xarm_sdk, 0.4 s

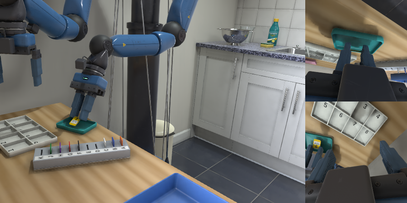R 521 -317 142, 0 0 -100, 0 -100 0, 94. L 489 -166 35, 48 -22 -85, 41 91 0, 23. Camera 1199 40 332, -95 1 -32, 0 100 5
right.set_servo_cartesian([521.0, -317.1, 142.4, -180.0, 0.0, 0.0])
right.set_gripper_position(850)
left.set_servo_cartesian([489.0, -166.0, 34.8, -180.0, 32.1, 155.8])
left.set_gripper_position(211)

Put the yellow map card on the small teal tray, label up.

right.set_servo_cartesian([520.8, -317.1, 142.4, -180.0, 0.0, 0.0])
left.set_servo_cartesian([488.7, -166.3, 24.9, -179.9, 32.1, 155.8])
left.set_gripper_position(301)
